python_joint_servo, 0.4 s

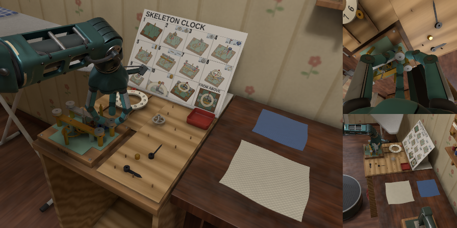R joints -16 4 84 27 -57 135, 425 143 851, -1 0 -100, -61 -80 1, 30, tips 0 -23 152, 20 12 152, -20 12 153. Torso joints 832. Base. Camera 169 -356 1263, 56 59 -58, 76 -64 9
arm.servo_j([-0.277, 0.064, 1.465, 0.479, -1.003, 2.351])
arm.gripper.move(0.030)
arm.move_thumb(0.000, -0.023, 0.152)
arm.move_index(0.020, 0.012, 0.152)
arm.move_middle(-0.020, 0.012, 0.153)
torso.move(0.832)
base.move(0.000, 0.000, 0.000)

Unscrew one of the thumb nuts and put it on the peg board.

arm.servo_j([-0.339, 0.037, 1.458, 0.243, -0.836, 2.764])
arm.move_index(0.020, 0.011, 0.153)
